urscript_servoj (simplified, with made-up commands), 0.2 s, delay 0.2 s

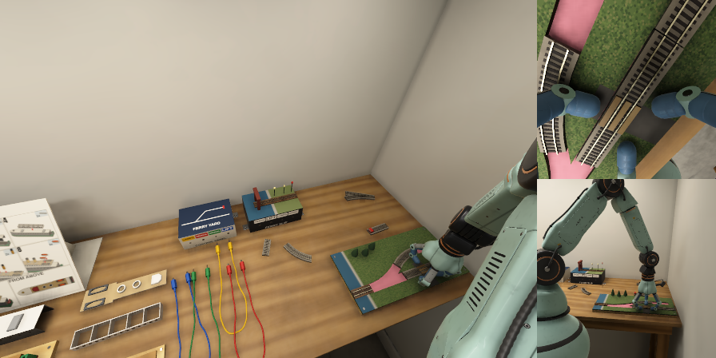R joints 53 30 119 10 27 113, 231 -350 17, -2 -2 -100, -100 -10 2, 48, tips 0 -33 132, 27 16 132, -28 16 132. Torso joints 285. Base. Camera 53 194 682, 72 -14 -68, -20 -98 0
servoj([0.9315, 0.5201, 2.0798, 0.1700, 0.4668, 1.9646])
rq_move(168)
set_thumb([0.000, -0.033, 0.132])
set_index([0.027, 0.016, 0.132])
set_middle([-0.028, 0.016, 0.132])
set_torso([0.285])
set_base([0.000, 0.000, 0.0000])

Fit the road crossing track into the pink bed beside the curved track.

servoj([0.9170, 0.4573, 2.0696, 0.1506, 0.5013, 2.0021])
rq_move(169)
set_thumb([0.000, -0.032, 0.133])
set_index([0.028, 0.016, 0.132])
